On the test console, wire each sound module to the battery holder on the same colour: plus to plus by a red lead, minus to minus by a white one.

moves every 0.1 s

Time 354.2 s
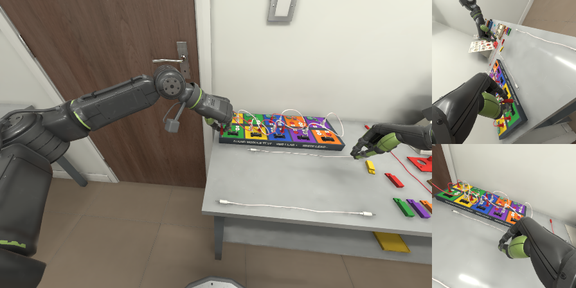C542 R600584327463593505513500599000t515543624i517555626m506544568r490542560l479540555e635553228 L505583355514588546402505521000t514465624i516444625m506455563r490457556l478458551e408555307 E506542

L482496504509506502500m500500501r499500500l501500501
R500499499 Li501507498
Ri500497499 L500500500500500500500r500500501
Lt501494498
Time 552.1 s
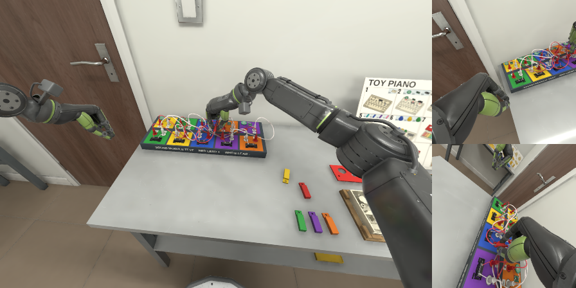C542 R502589370491598517404487524001t515535624i516556626m507545564r490543557l478541552e578557302 L418584348538593498495500400000t514459624i517448626m506456568r490459560l478460555e370557255 E506542

R553494529521487492500
R553495530521487492500
R552498528520487493500e513502495
R542507523517489494500
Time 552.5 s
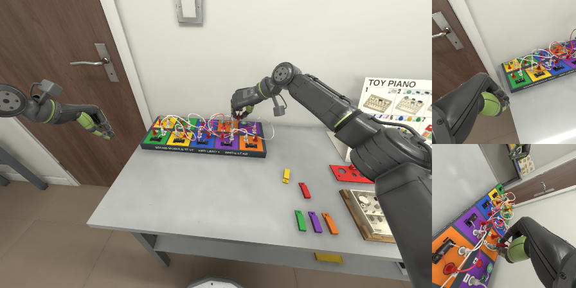C542 R525588384495590544400494502001t515535624i516556626m507545564r490543557l478541552e584558299 L418584348538593498495500400000t514459624i517448626m506456568r490459560l479460555e370557255 E506542

R530517516513493495500 Li501503499
R515526508507496497500t501508498i501492497
R506527502t501507498i501493497 Lt501496498
R500516499 Lt501497498i500501499
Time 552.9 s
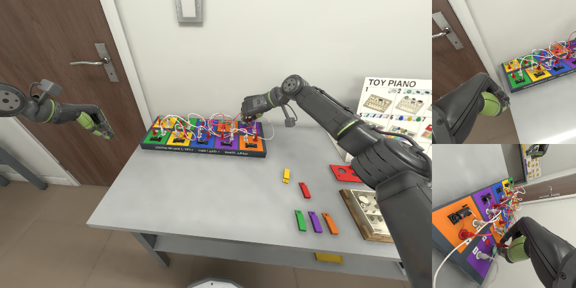C542 R533597389496584554400498495001t515535624i516556625m507545564r490543557l478541552e586564298 L418584348538593498495500400000t514460624i518449625m506456568r490459560l479460555e370557255 E506542

R500504498i501494498 Lm500500501r500500501l500500501
hold
Lm501500500
Lm500500499l501500500
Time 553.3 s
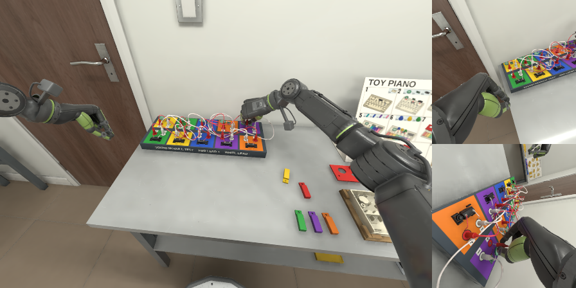C542 R533599389496584555400498495001t515535624i516557625m507545564r490543557l478541552e586565298 L418584348538593498495500400000t514461624i518451625m506456568r490459561l479460556e370557255 E506542

Lt500495499r500500499
R500500499
R499503499501500501500
R499505499502500502500 Li500499500
R500504500 Lt500496498
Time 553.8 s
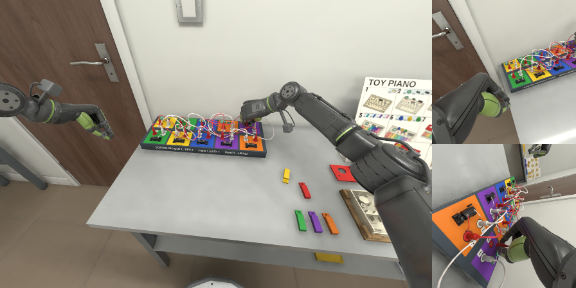C542 R532600389495583556400497495001t515535624i516557625m507545564r490543557l478541552e587566298 L418584348538593498495500400000t514461624i518450625m506456568r490459561l479460555e370557255 E506542

R501503499 Li500498500m500500501r500500501
R500502499 Li500499500
R501502499
R501502499 Lr500500499
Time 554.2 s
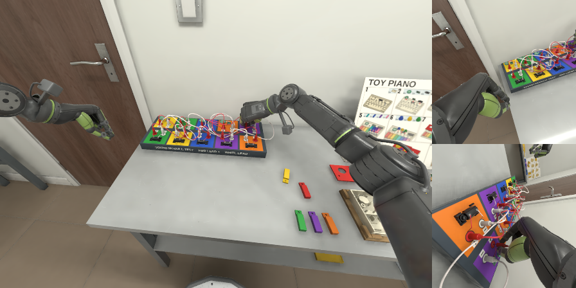C542 R532602389495583556400497495001t515535624i516557625m507545564r490543557l478541552e587567298 L418584348538593498495500400000t514461623i518450625m506456569r490459561l479460555e370557255 E506542

R501502499 Lm500500499
hold
hold
R500500499500503498500
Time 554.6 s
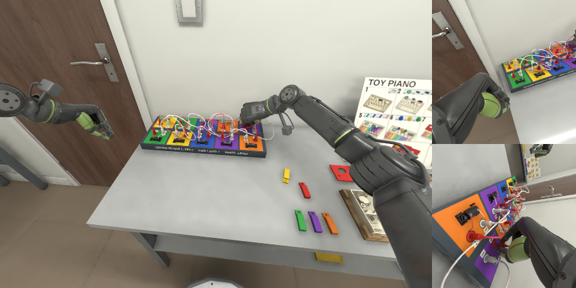C542 R532602389495583556400497495001t515535624i516557625m507545564r490543557l478541552e587568298 L418584348538593498495500400000t514461623i518450625m506456568r490459561l479460555e370557255 E506542

R500500499500506497500t502511497i502489496l501500500
R500501498501509498500t503515495i503485494l501500499
R500501499501511500500t502512496i502488496m500500499e508496497
R501502499500512500500t503513496i502487495
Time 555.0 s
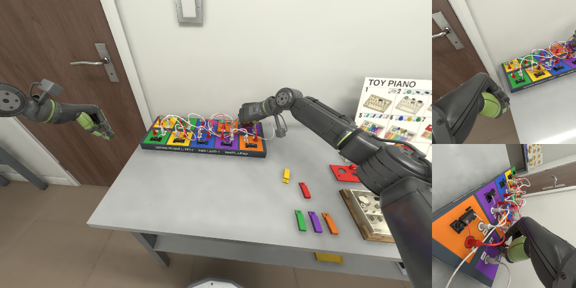C542 R532602389505582556400499509000t515536624i517556625m507545563r490543557l479541551e589566297 L418584348538593498495500400000t514461623i518450625m506456568r490459561l479460555e370557255 E506542

R501502499500512500500t503516495i502484494r499500499
Rt503518493i503481492
Rt504521492i504479491 Li501498500
Rt504523490i505477489l500501500
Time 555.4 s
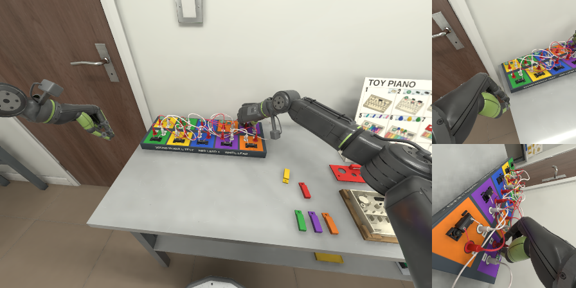C542 R532603389509582556402499518000t515537624i516556625m507545563r490543556l478541551e591565296 L418584348538593498495500400000t514461623i519450625m506456568r490459561l479460555e370557255 E506542

Rt504525489i505474487 Li500498500
R502501499500502500500r500501500
R501502499500508499500
R501503499499514499500 Lt500497499i500498500
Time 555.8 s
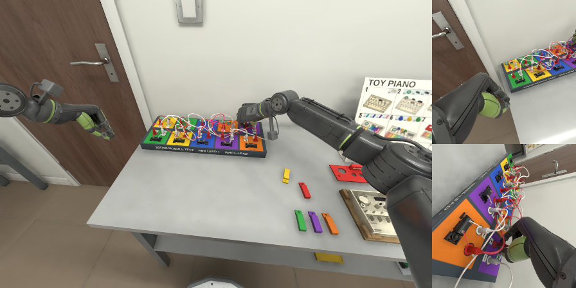C542 R532603389514582555403500525000t515537624i517556625m507545563r490543556l478542551e591564296 L418584348538593498495500400000t514461623i518450625m506456568r490459561l479460555e370557255 E506542

R501504500500518500500 Li500498500
R502504500500518500500e498490502 Li500498500
R502503499500511500500e497493503 Li500498500
R502502499 Li500498500
